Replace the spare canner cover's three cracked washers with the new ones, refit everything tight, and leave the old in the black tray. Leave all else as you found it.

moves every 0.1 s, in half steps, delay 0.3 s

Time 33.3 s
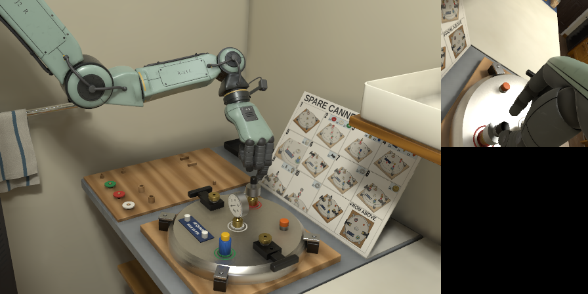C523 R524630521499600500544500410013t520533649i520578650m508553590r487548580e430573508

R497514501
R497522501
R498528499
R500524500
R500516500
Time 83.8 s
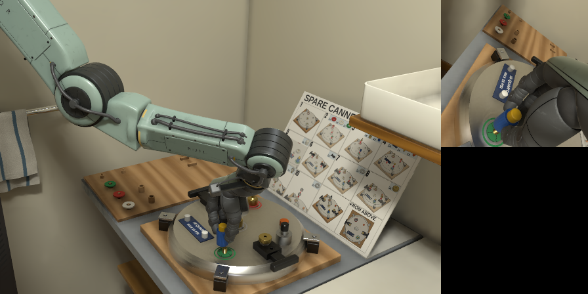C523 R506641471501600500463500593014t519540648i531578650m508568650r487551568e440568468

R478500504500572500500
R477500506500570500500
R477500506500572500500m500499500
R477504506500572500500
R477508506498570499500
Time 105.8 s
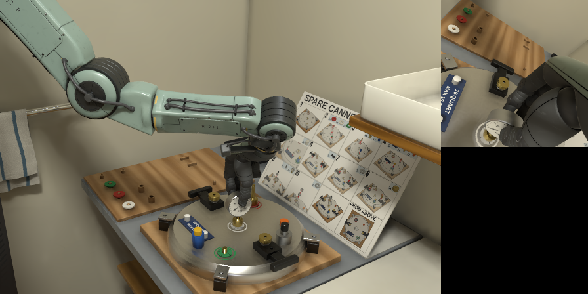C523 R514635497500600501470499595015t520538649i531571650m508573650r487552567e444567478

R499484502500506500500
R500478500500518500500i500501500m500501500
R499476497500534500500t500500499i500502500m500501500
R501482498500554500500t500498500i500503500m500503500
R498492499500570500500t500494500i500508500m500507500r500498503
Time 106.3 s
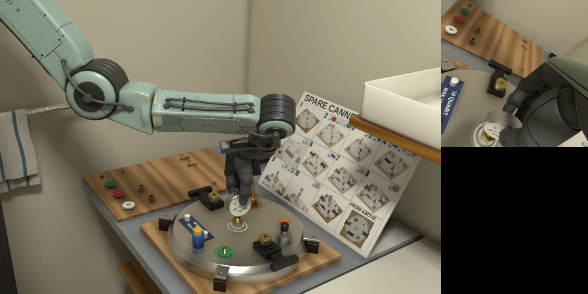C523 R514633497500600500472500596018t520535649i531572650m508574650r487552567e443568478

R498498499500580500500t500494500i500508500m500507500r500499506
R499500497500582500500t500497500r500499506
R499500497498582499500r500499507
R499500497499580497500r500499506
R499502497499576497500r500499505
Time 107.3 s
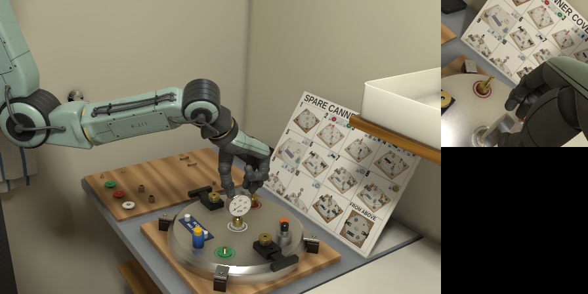C523 R514629496500600501584500554033t520530649i531582650m508582650r487549579e407585482

R498500499498560499500
R497500501498560499500
R499500502498560499500
R500500500500560500500
R500500500500562500500
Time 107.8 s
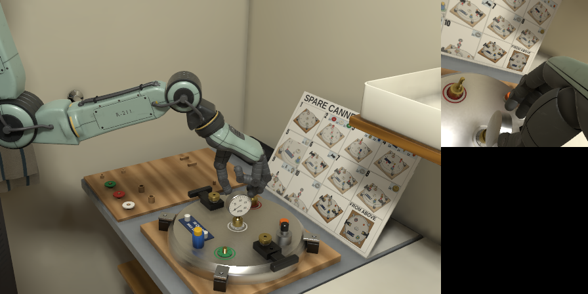C523 R514629496500600500600500505033t520530649i531582650m508582650r487548580e399587486

R499502502499566502500
R498502504499570502500
R499502502499572502500
R499502502499576502500
R499510502499568502500
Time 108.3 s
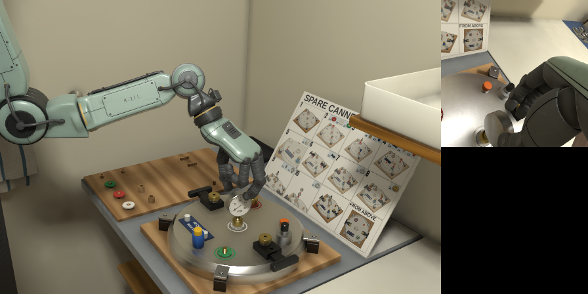C523 R513629496500600500582500443033t520530649i531582650m508582650r487548580e403586490

R499520502499556502500
R499522502499540502500
R499520502499524502500
R498514499500512500500
hold
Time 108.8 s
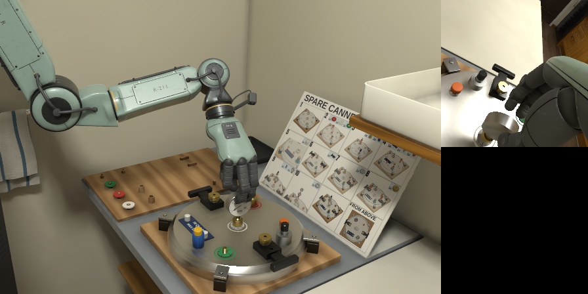C523 R513632496500600500531500405033t520530649i531582650m508582650r487548580e418581497

hold
Ri500499500
Rt500504500i500495500m500496500
R502500501502498501500t500505500i500494500m500495500
Rt500505500i500494500m500495500
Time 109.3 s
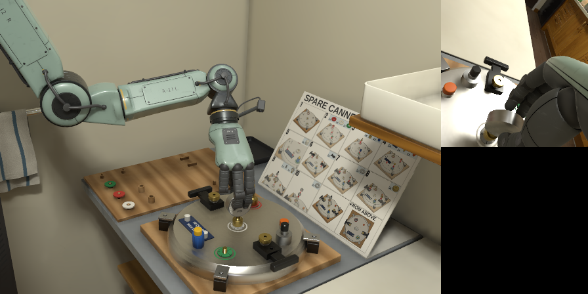C523 R513635496500600499520499402033t520530649i531582650m508582650r487548580e421580498

R500500500500498500500t500504500i500494500m500495500
Rt500504500i500494500m500495500
R497500501500498500500t500504500i500494500m500499500
R499500502500494500500t500501499i499498499m500499499
R499500502500490500500t500506498i499496498m500496498r500500499
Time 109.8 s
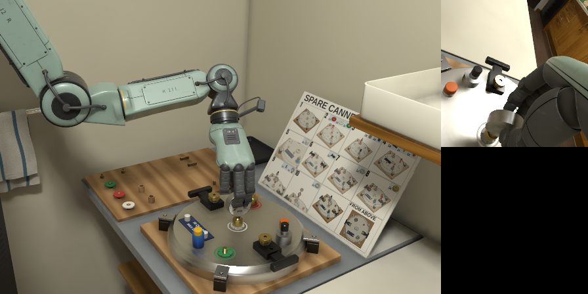C523 R513635496500600500521500402019t520536649i531573650m508576650r487548580e421580498

R499500502500480500500t501511496i498493497m499493497r500500496
R500498500500466500500t501514496i498491497m499492497
R500498500500450500500r500500496
R500498500500438500500r500500497
R500498500501432498500r500500497
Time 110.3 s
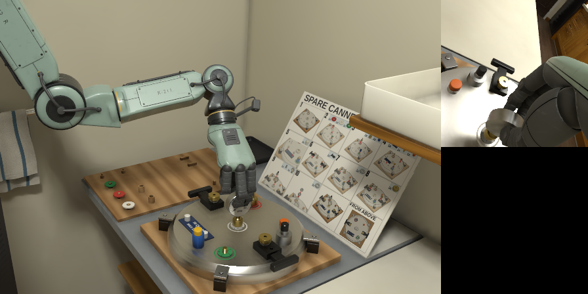C523 R513635496500600500533500406016t520539648i531573650m508574649r487548577e418581497

R500498500501430498500t500513497r500501497
R500498500501432498500r500501497
R500498500501436498500
R500498500501438498500i499490497r500501497
R502498501500440500500
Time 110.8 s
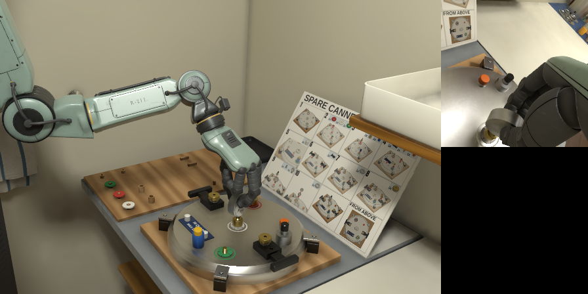C523 R513635496499600500580500440015t520539648i530573650m508574649r487549572e405586491

R502500501500442500500
R502500501501442498500t500513496r499502499
R500498500501444498500
R502498501501444498500
R502500501500442500500
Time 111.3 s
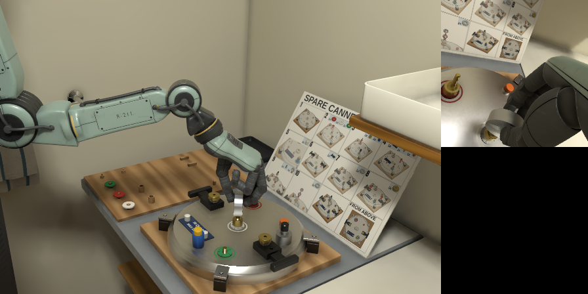C523 R514635496499600499599501488015t520539649i531572650m508574649r487550569e399587486

R502498501500442500500
R502498501500440500500
R502500501502436501500
R501500503502434501500
R501498503500428500500
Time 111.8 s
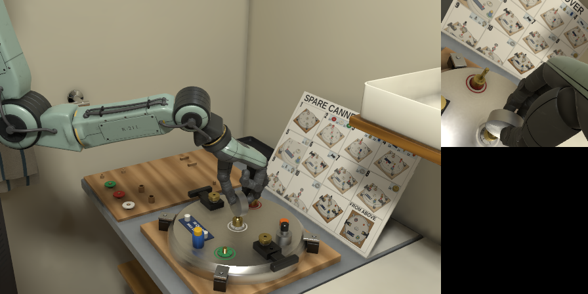C523 R514635496500600499588500547015t520538649i531572650m508574649r486552568e403586484

R501500503500422500500
R501500503499418502500
R501498503499414502500i499493497m500495498
R501498503499418502500
R499498502499430502500
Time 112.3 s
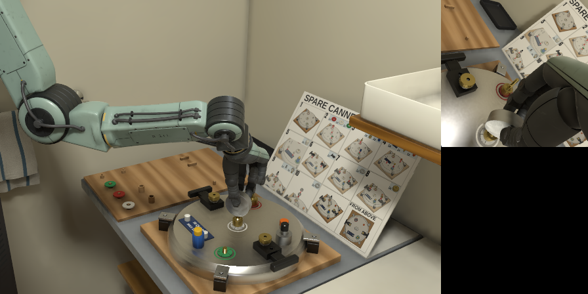C523 R514635496501600500539500592015t520538649i531571650m508573649r486552568e419581479

R499498502500446500500
R499498502500464500500
R499498502499480502500
R499498502499492502500
hold
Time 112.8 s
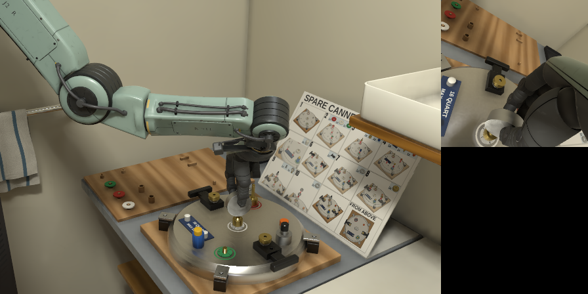C523 R514635497501600500476500597015t520538649i531572650m508573649r486552568e440570478

hold
R501498503t499507498i499496499m500498499
R501496503t500501500i500500501m500499500
R502490501499504502500t500499500i500501500m500501500
R500486500499508502500m500501500
R498480499498518499500i500501500m500501500
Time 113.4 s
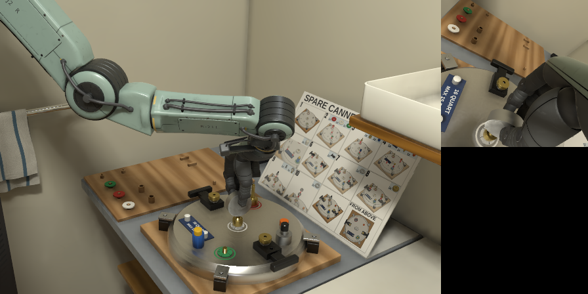C523 R514635497501600501470500595016t520538649i531572650m508573649r486552568e443568478

R498478499498532499500t500499500i500502500m500502500
R498484499500554500500t500496500i500505500m500505500r500500501
R498492499500570500500t500494500i500508500m500507500r500498505
R499498497500580500500r500499506
R499500497500582500500i500504500r500499506
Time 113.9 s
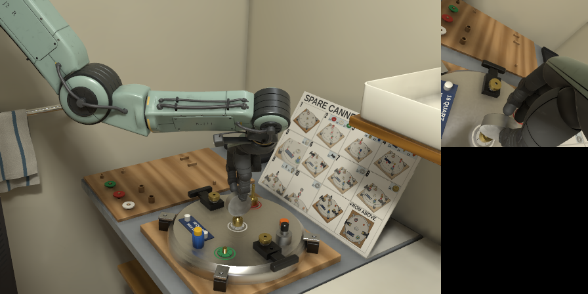C523 R514630497501600500484500599019t520536649i531574650m508575650r486552568e439571478

R499502497500582500500t500499500r501499506
R498500499501580498500r501498505
R498500499499576497500
R498502499498570499500r500499502
R498502499498566499500
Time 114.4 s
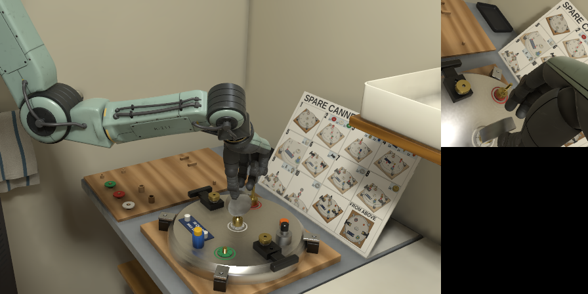C523 R514629496499600500554501584033t520530649i531582650m508582650r486550576e418582480

R498502499498562499500
R498500499498560499500
R498500499498560499500
R498500499500560500500
R500502500500560500500
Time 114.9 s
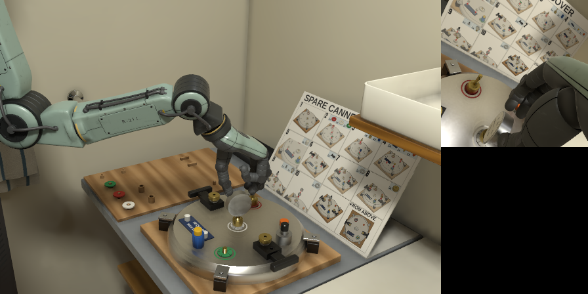C523 R514629496500600500595500533033t520530649i531582650m508582650r487548580e403586484

R499502502498560499500
R499500502498560499500
R499500502500562500500
R499500502499566502500
R497500501499568502500
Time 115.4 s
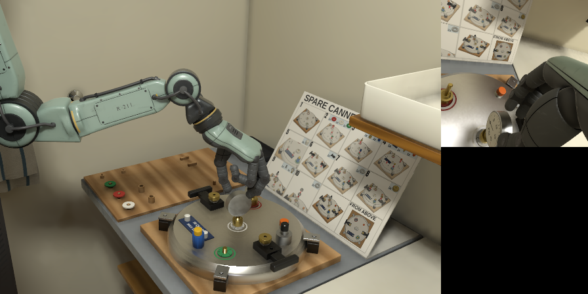C523 R513629496500600500597500476033t520530649i531582650m508582650r487548580e399587487

R499502502499572502500
R499504502499576502500
R499510502499570502500
R499520502499556502500
R499524502499538502500
